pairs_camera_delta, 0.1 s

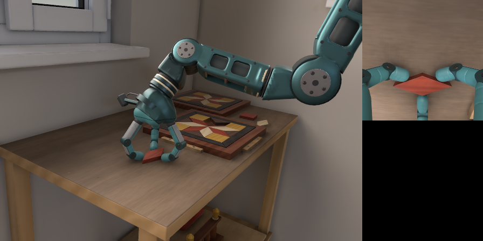R -65 86 729, -9 95 30, 85 -9 53, 47, tips 0 -32 137, 27 16 137, -28 16 136. Base. Camera 308, 8 -95 -30

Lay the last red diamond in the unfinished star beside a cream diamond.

position x=+0 y=+0 z=+0 grip=-6 thumb thumb_x=+0 thumb_y=+5 thumb_z=+0 index index_x=-4 index_y=-2 index_z=+0 middle middle_x=+4 middle_y=-2 middle_z=+0 | base forward=+0 left=+0 turn_left=+0.0
